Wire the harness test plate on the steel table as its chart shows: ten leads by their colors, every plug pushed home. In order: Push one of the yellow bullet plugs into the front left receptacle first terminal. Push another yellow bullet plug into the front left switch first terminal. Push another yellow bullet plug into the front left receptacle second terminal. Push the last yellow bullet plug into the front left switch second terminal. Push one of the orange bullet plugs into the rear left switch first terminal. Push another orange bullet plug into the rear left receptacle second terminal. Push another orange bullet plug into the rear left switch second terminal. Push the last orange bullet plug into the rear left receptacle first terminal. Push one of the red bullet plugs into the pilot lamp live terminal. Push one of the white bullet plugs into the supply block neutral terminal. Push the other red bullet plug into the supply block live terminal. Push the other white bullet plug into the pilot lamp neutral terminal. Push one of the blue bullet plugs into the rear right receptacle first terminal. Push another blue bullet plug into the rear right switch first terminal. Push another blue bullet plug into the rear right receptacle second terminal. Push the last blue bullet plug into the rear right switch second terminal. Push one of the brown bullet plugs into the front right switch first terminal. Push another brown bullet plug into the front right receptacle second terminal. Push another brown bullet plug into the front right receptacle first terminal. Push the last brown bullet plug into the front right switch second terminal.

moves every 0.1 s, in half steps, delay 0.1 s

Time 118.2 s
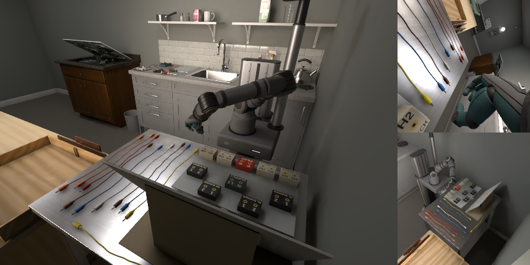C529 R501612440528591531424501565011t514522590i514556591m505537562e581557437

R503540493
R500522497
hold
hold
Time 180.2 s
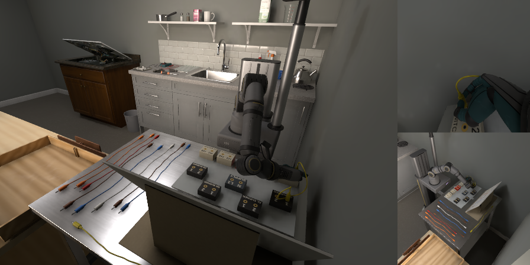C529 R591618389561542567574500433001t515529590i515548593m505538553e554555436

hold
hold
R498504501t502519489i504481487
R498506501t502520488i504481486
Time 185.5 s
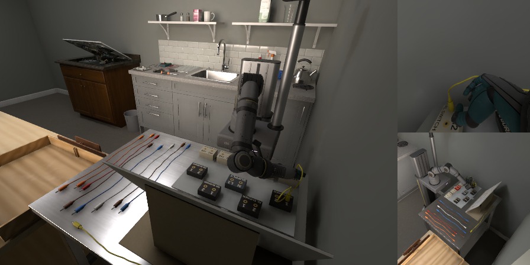C529 R585616383564555554573480435012t514522591i514557591m505536562e551554437

Rt521512502i499518507m499499512
Rt536527496i502541505m498524538
Rt537541484i507555491m498568537
Rt520548473i506541486m499586512
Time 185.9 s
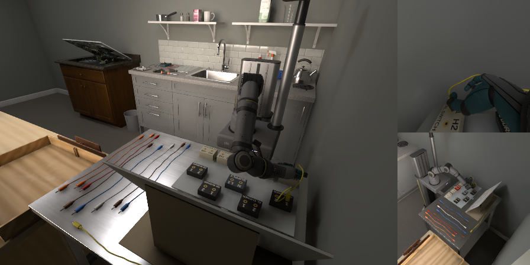C529 R585616383564555554573480435020t549545589i516596597m503558601e551555437

Rt496543473i506521488m500566489
Rt490527482i504509492
Rt491512492i504507493m500510492
Rt495505496i503506493m500505495
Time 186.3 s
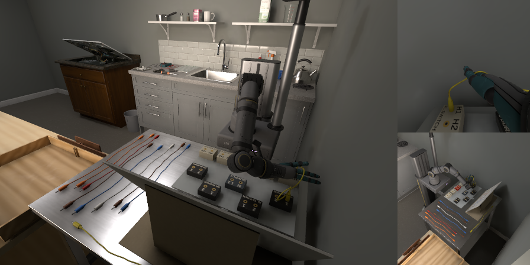C529 R585616383564555554573480435024t549586562i523620582m503625590e551555437

Rt498502499i502505494m500504496 B501496500
Rm500504497 B502485500
Rt499500502i500501499 B504469500
Rt499500501 B506454500
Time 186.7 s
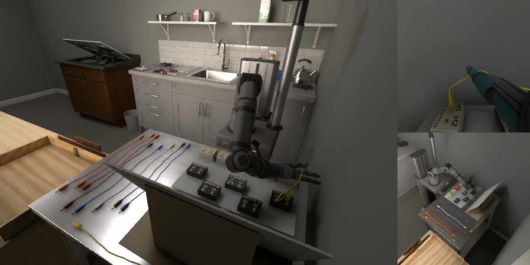C529 R580616385564555554573480435027t547587562i524624577m503629585e546554439

Rt501499501i499499501 B508445500
Rt499500500m500501499 B509442500
Rt501500500i499499501m500501498 B508446500
Rt499500500i499498502 B506455500
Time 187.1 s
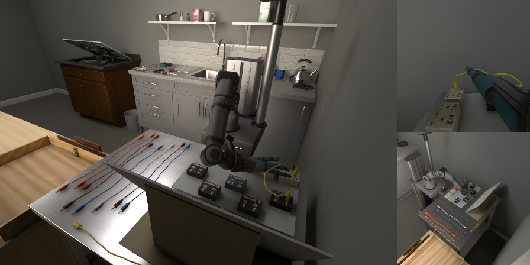C529 R556616394564555554573480435026t547587563i523622579m503629586e525555446

B504469500
Ri500498502m500501498 B502485500
Rm500501498
hold
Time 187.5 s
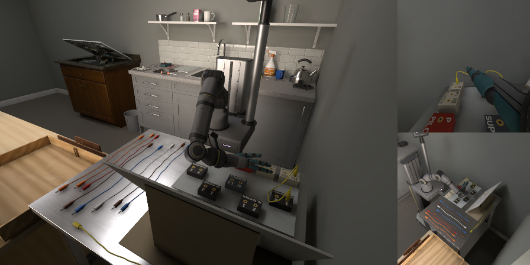C529 R551616395564555554573480435024t546587563i523620581m503627588e517555449

hold
hold
R496490501
R492482499500504503500
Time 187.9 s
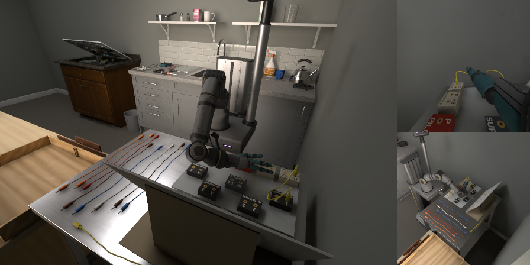C529 R551615395564555554573480435024t546587563i523620581m503627588e517554449

R475472493499508506500
R455466488498516511500
R428472478496526518500
R402480470493534525500
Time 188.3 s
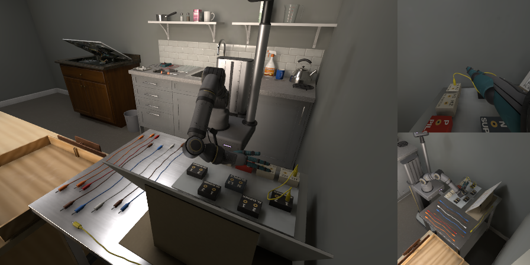C529 R543611393565560547568484428024t546587563i523620581m503627588e516551452

R373488461491544531500
R350492453490554537500
R327494447487564544500
R310496442488570548500
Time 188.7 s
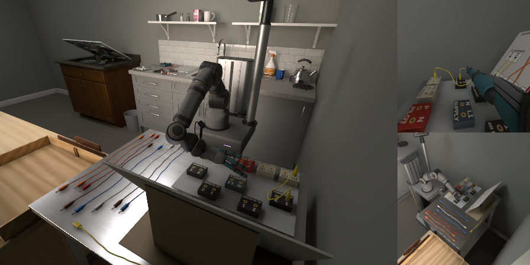C529 R520610384561575524546491412024t546587563i523620581m503627588e512547456

R301494439486574552500
R298496436487574554500e490496507
R297494434485576555500e493504497
R300496435487576554500
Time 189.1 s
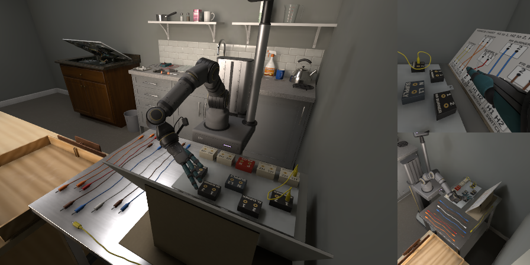C529 R487610373542591497510492401024t546587563i523620581m503627588e510546458

R303496435487576554500
R310498438486572552500
R326500440486566549500m499502497
R345502446487558544500
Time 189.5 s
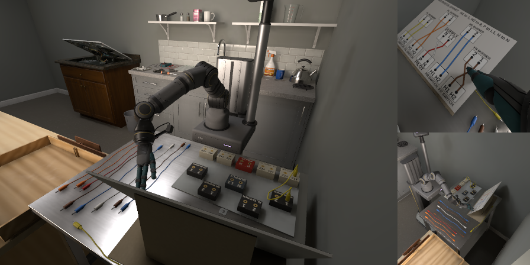C529 R456610362511597480475483405024t546587563i523620581m504627589e507551454

R373514454490548537500
R399528462492540530500
R427550471494530522500
R452562481496520515500
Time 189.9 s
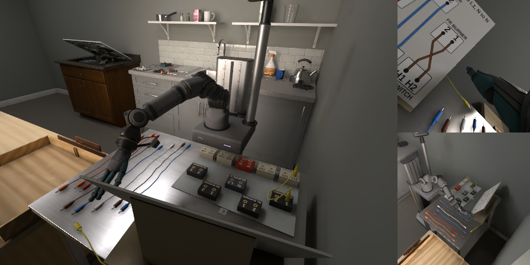C529 R440615356491597476458474413024t546587563i523620581m503626589e505561449

R475562489
R488548494
R496528498498502501500
hold
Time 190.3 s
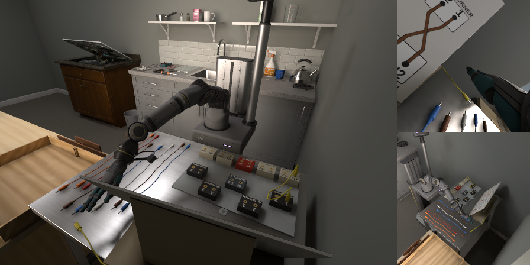C529 R437622355488596476456473414024t546587563i523620581m503626589e503566447

hold
hold
hold
hold
hold
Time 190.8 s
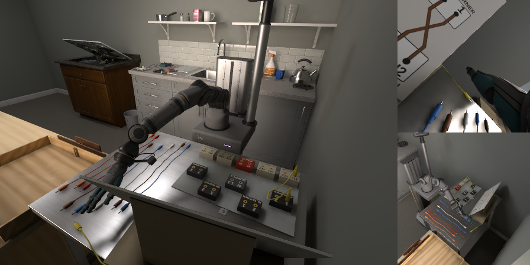C529 R437622355488596475456472415024t546587563i523620581m503626589e503566447

hold
hold
hold
R497512492
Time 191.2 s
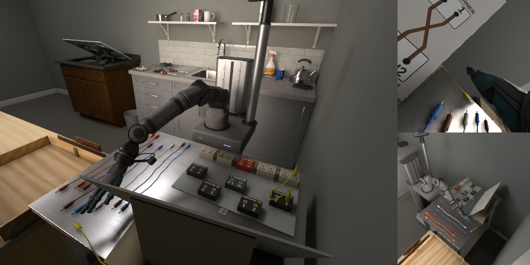C529 R437622355488596475456472415024t546587563i523620581m503626589e503566447

R493528483
R486548471
R482560461
R483562463
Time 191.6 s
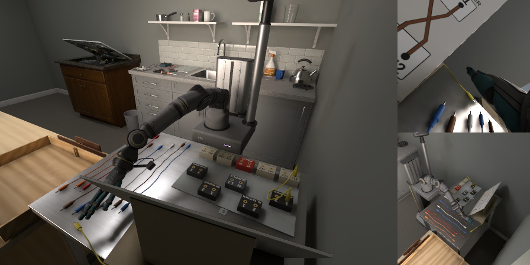C529 R436628351488596476456473415024t546587563i523620581m503627589e500575445

R488560469
R496554481498498501500
R500548490
R502538496e484552512
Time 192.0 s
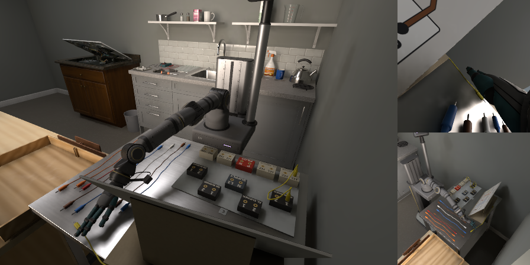C529 R434637347487596476456473414024t546587563i523620581m503627589e494591446

R502526499500500500500e487536509
hold
hold
hold
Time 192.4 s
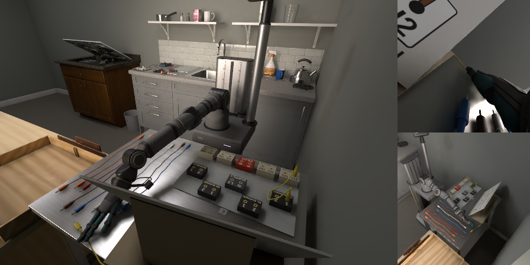C529 R435641347487596476456473414024t546587563i523620581m503627588e493595447

hold
Rm501502497
hold
Rm501502496
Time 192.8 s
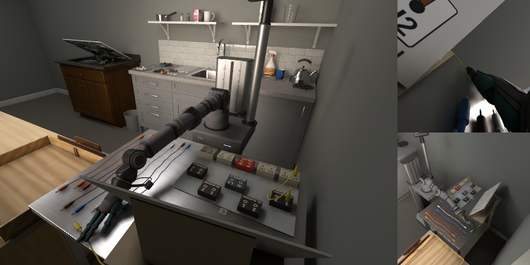C529 R435641347487596476456472414024t546587563i523620581m504627588e493595447

hold
Rm500503496
Rm500504494
Rm500504493
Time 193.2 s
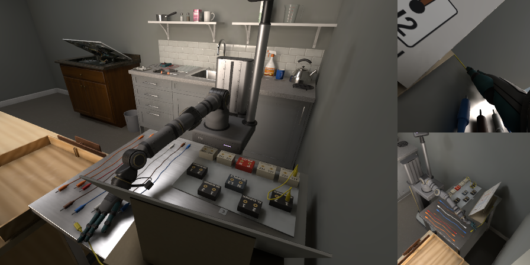C529 R435641347487596476456473414024t546587563i523620581m504628587e493595447

Rm500502497
Rm500502498
hold
hold
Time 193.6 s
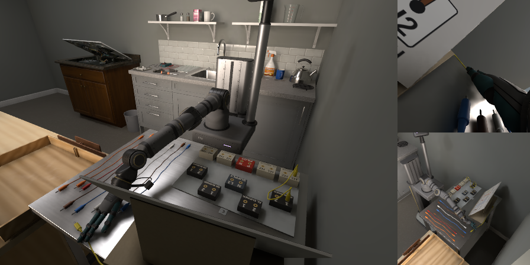C529 R435641347487596476456473414025t546587563i523620581m504630585e493595447

Rm500502498
R498498501e508488497
R501498504e519466486
R505500506m500499501e524458482
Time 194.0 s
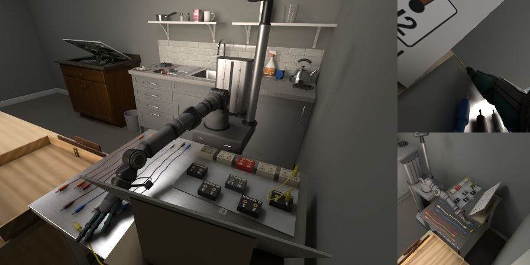C529 R434641347487596475456472415026t546587563i523620581m504631584e494594447

R505504506e525468487
R502506506m500498502
R501506504
R501506502
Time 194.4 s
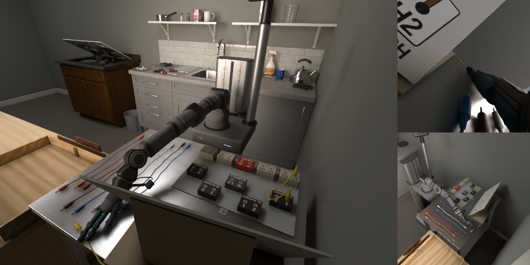C529 R435641348487596475456472414025t546587563i523621581m504629585e497590445

R501506502
Ri499500501
R500504503
hold
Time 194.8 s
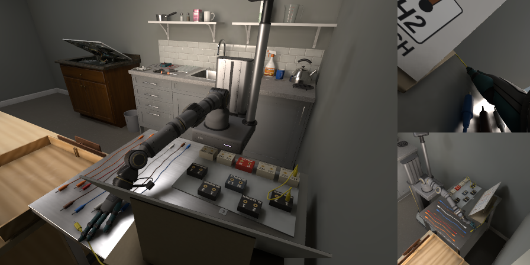C529 R435642348487596475456472415026t546587563i522622580m504630584e497590445

Ri500498502
hold
Ri500498503m500498502
hold
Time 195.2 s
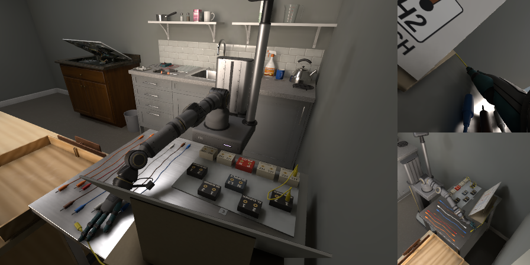C529 R435642348487596475456472415026t546587563i523622580m504630585e497590445

Ri500497503
R501504502i500497503m500498503
R501504504
R502504513
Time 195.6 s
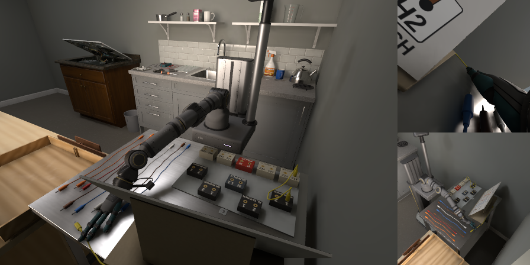C529 R435642348487596475456472415026t546587563i523621580m504630585e497590445

R511504522
R520502538i499497503m499498502
R529502548
R538504556
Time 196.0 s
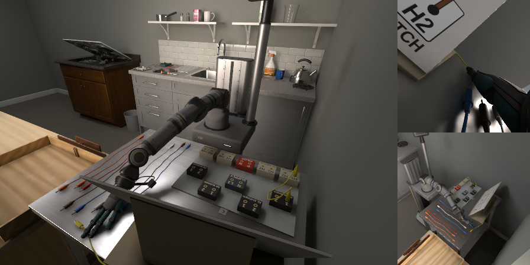C529 R438642353487596474456471415025t546587563i522620582m503630584e500579444

R543504560503500498500m500497504
R544504562i500498503
R546504563
R544504564i500498502m500497503
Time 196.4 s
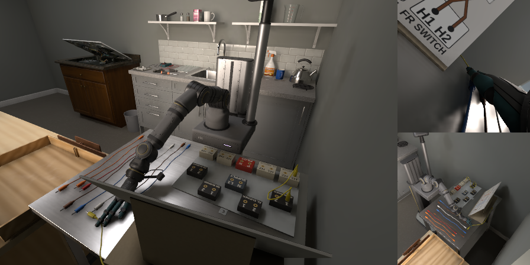C529 R443642361488596475456472415025t546587563i522620582m503630585e500564449

R542506566
R541504567i501499501
R538504566i501498502m501496504
R538502566i501498502m501495505
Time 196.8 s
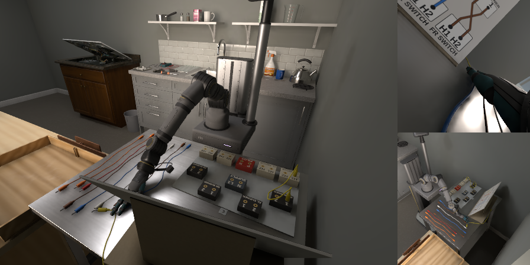C529 R450642371488596475456472415026t546587563i523621581m503630584e509556450

R534494561
R523464542
R511430519i500498502m500495505
R500400500i499500500m500497503e484440563
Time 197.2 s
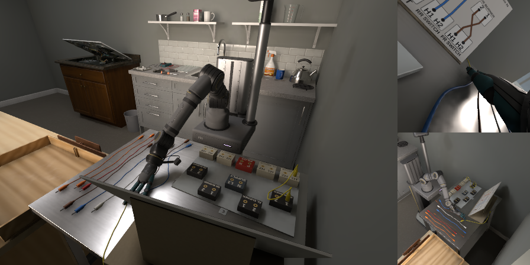C529 R455636379488596475456473415022t546587563i523618583m504625589e514549453

R495394494i500502499m500502499
R493410493i500502498m500503497
R494434495i500501499m500503497
R495462496i500501498
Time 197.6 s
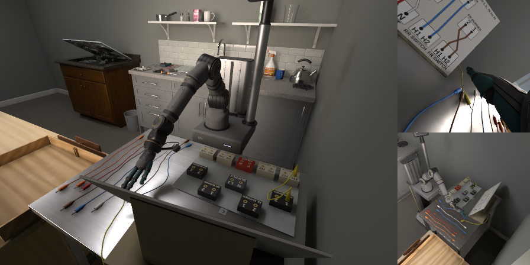C529 R454623378488596476456473414024t546587563i523620583m504628587e511542463

Ri500501498
hold
hold
hold
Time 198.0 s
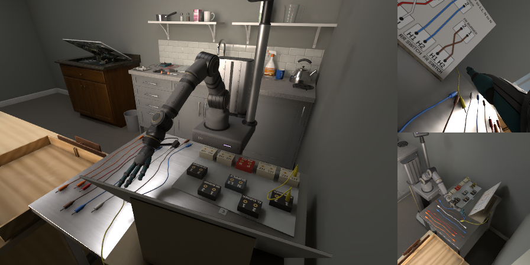C529 R454621378488596476456473414024t546587563i522619584m504629586e510541464

hold
hold
R500502500
hold
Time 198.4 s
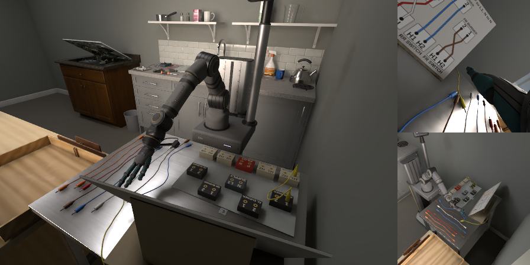C529 R454621378488596476456473414024t546587563i522619584m504629586e510541464

hold
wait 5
Rt503499501i499501499m499499501
Rt516484510i497494506m499482514
Rt518460525i493483514m499442518
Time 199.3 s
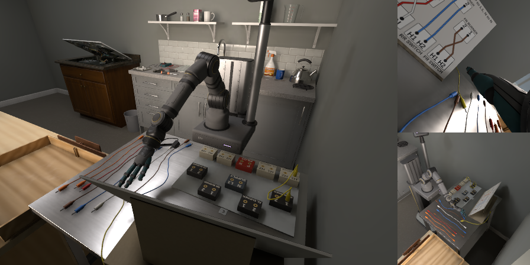C529 R454621378488596476456473414025t548586563i522619584m504628587e510541464

Rt500436537i492475517m501416492
Rt464423534i494476514m502431466
Rt454438518i497485507m503465459
Rt464462504
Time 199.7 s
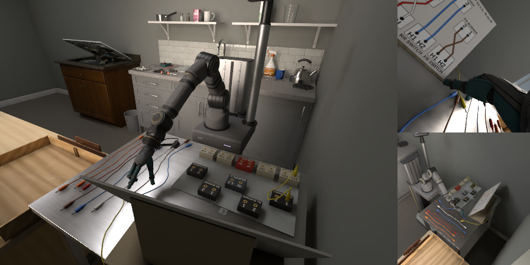C529 R454621378488596476456473414038t544516604i514593602m505541577e510541464

Rt483482497
Rt494492498
Rt494496499
hold
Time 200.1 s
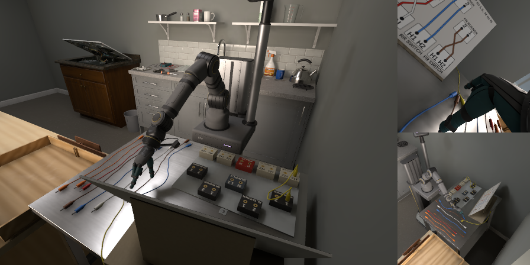C529 R454621378488596476456473414059t517490603i513586605m505537563e510541464

Rt496500500
Rt498502500i499498500
R498492501t499507501i500493497
R498484501t500510499i500489491
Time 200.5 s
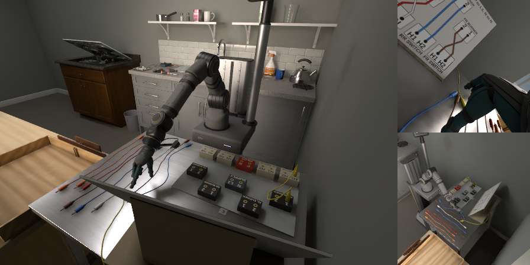C529 R454621378488596476456473414057t513491604i513583606m505537563e510541464

R498470501t500512494i500491489
R498462501t500513487i500491488
R500466500t500511488i501491493
R500478500t500511492i501490497
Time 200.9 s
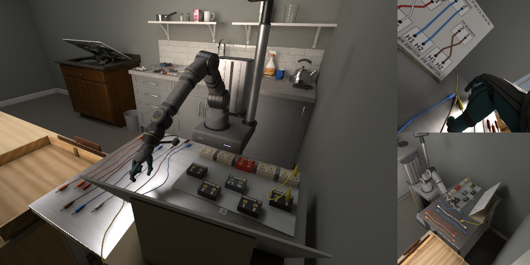C529 R454617378488596476456473414034t513506596i513569593m505537562e510539466

R500488500t500510497i501491499
Rt501511499i500495500
Rt501509500i500495500
Rt500500499i501496499m500500499
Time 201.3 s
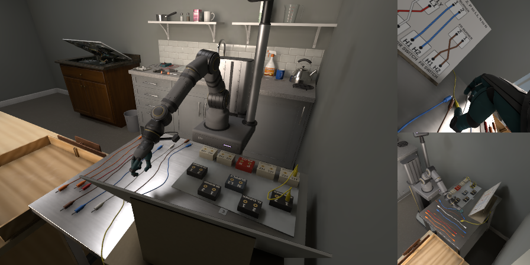C529 R454615378488596476456473414017t514519591i514559592m505537562e511539467

Rt499494500i500499500m501500500
Rt500498500i500499500m501500500
Rt501503500m500500501
B500502500
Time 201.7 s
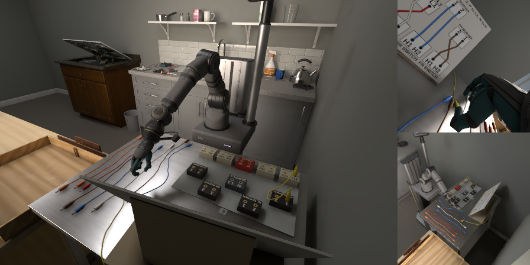C529 R454615378488596476456473414016t514518591i514557592m506537562e511539467

Rt500503499i500498499m499500500 B500511500
Rt501508497i502491496m500500498 B500526500
Rt500501500i500499500m500500499 B500541500
Rt500500501i499502501 B500553500
